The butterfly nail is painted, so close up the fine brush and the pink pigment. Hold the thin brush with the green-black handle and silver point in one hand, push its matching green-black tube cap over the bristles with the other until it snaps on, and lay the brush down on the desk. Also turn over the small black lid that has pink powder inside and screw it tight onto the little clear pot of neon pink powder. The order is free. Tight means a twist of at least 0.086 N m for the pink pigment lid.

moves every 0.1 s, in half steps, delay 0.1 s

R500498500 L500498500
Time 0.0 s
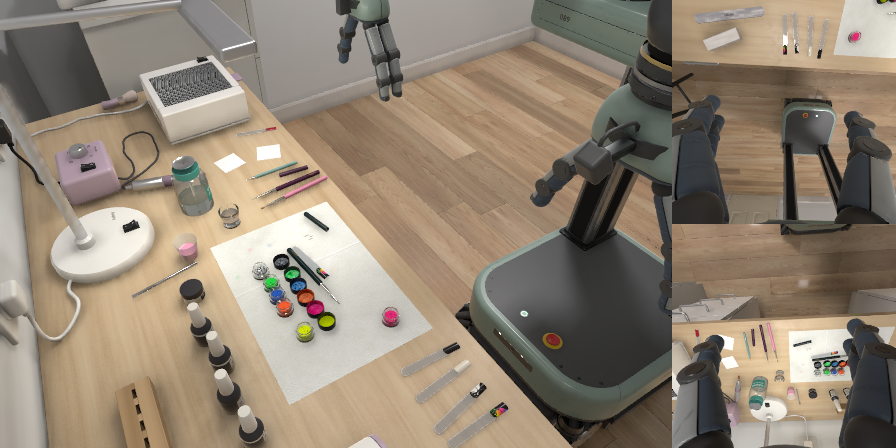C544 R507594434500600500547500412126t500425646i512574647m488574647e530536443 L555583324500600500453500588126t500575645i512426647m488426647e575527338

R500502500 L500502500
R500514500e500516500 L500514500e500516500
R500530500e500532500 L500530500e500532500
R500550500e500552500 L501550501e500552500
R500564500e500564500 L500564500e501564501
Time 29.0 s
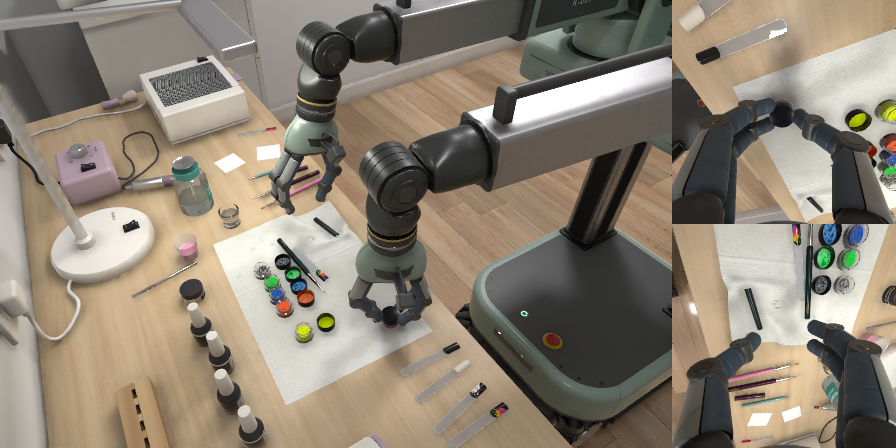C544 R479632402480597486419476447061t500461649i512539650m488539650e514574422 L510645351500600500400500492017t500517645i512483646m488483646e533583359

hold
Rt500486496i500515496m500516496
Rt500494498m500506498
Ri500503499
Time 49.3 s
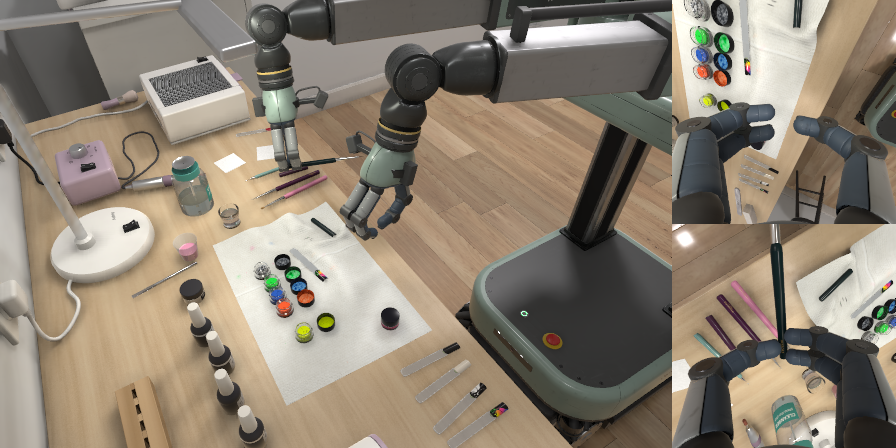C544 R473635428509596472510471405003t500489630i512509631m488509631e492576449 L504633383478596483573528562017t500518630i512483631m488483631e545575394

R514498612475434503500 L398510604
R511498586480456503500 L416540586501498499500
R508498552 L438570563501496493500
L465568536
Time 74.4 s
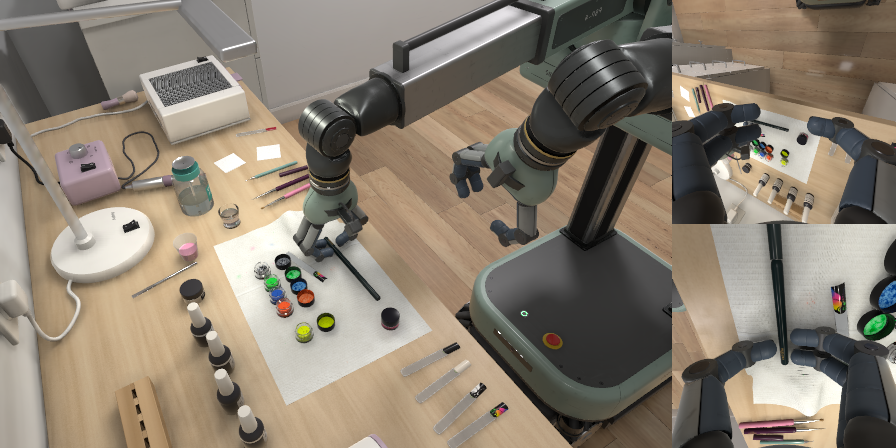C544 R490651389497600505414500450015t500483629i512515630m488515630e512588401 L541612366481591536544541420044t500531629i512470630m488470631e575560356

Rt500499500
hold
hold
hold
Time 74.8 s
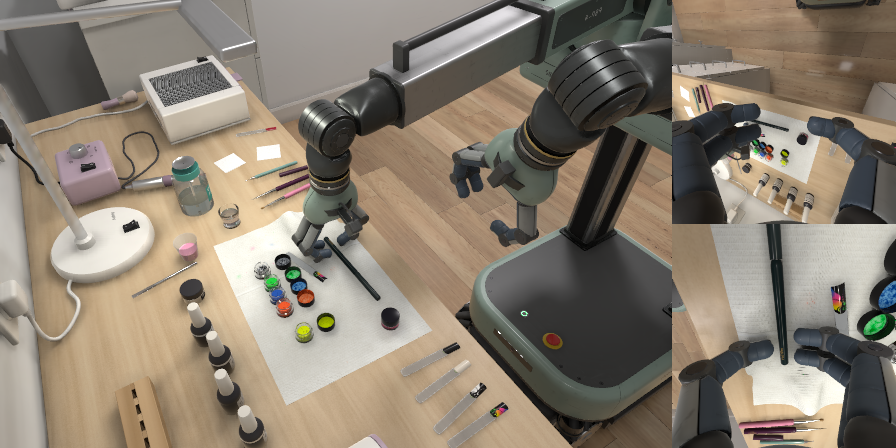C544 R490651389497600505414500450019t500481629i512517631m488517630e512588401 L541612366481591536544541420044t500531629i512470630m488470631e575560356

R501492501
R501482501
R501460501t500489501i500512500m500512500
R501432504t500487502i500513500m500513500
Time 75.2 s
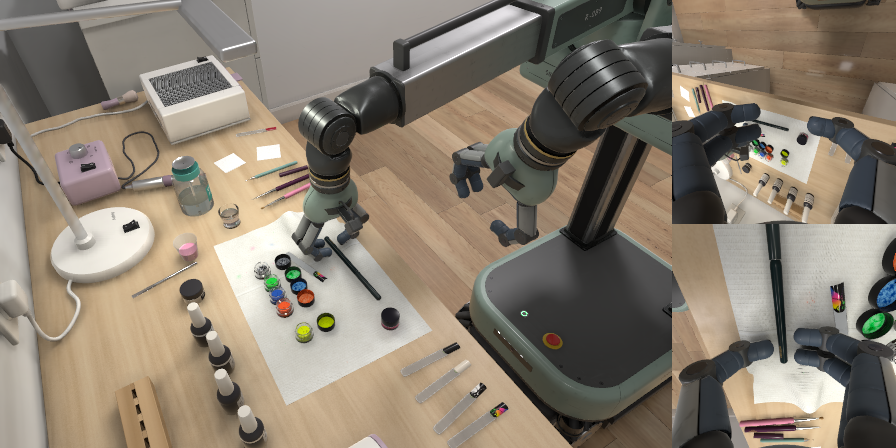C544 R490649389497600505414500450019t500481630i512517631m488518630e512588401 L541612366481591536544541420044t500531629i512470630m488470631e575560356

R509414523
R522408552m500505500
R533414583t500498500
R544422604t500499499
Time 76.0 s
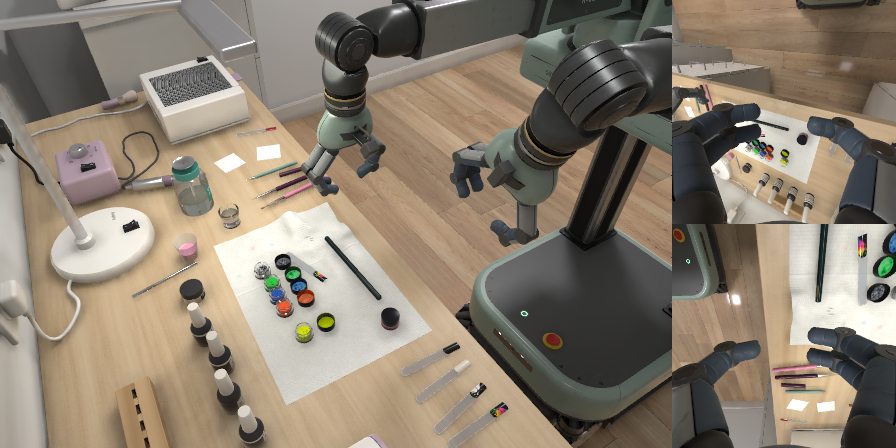C544 R497629406497600505414500449044t500469629i512530631m488530631e520570416 L541612366481591536544541420044t500531629i512470630m488470631e575560356

hold
hold
hold
hold
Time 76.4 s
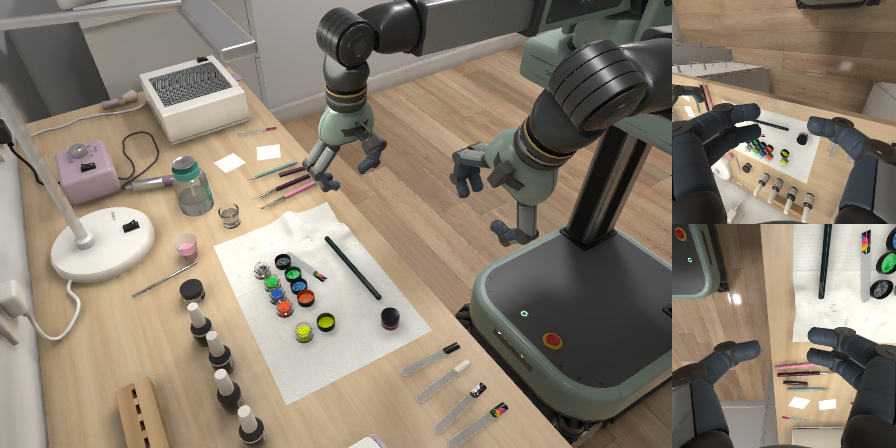C544 R497628407497600505414500450044t500469629i512530631m488530631e521569417 L541612366481591536544541420044t500531629i512470630m488470631e575560356

hold
hold
hold
hold
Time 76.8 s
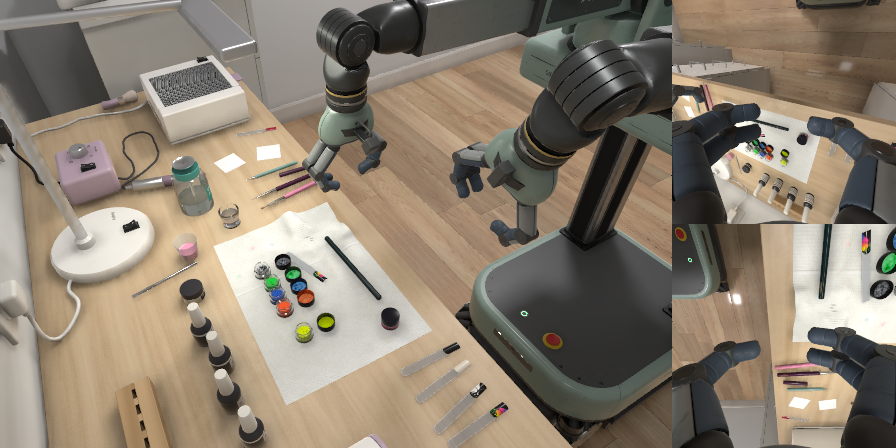C544 R497628407497600505414500450044t500469629i512530631m488530631e521569417 L541612366481591536544541420044t500531629i512470630m488470631e575560356

done
